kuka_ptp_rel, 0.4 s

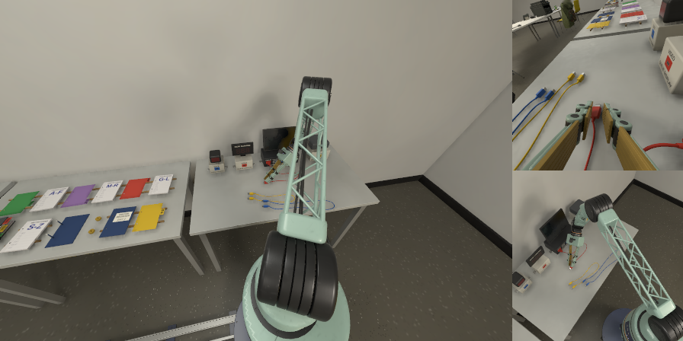R joints 69 73 81 -146 -70 42, 453 -587 35, 29 70 -65, 76 -58 -29, 24. Torso joints 276. Base. Camera 29 142 910, 42 -59 -69, -81 -59 0

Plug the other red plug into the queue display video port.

PTP_REL {A1 1.34, A2 -1.52, A3 5.04, A4 3.88, A5 5.34, A6 -10.56}
